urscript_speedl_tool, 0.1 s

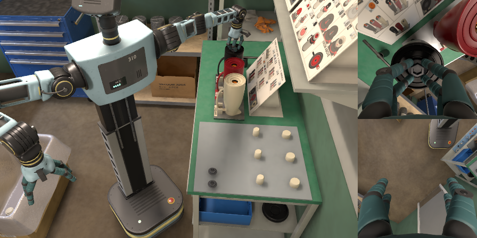R -424 792 494, 0 100 0, 81 0 58, 112, tips 19 -66 131, 19 66 131, -19 66 131, -19 -66 131. L 287 1023 1551, 0 100 0, -68 0 -73, 14, tips 19 14 131, 19 -15 131, -19 -15 131, -19 15 131. Base. Camera 1284, -3 72 69, 100 4 0

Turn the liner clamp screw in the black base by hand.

speedl(in_tool([0.000, 0.000, 0.000, 0.00, 0.00, 0.00]), a=5) # right
rq_move(0) # right
set_thumb([0.000, 0.000, 0.000]) # right
set_index([0.000, 0.000, 0.000]) # right
set_middle([0.000, 0.000, 0.000]) # right
set_ring([0.000, 0.000, 0.000]) # right
speedl(in_tool([-0.001, 0.000, -0.005, 0.00, 0.00, -0.04]), a=5) # left
rq_move(255) # left
set_thumb([0.000, 0.075, 0.010]) # left
set_index([0.000, -0.095, 0.025]) # left
set_middle([0.000, -0.095, 0.025]) # left
set_ring([0.000, 0.095, 0.025]) # left
set_base([0.000, 0.000, 0.00])
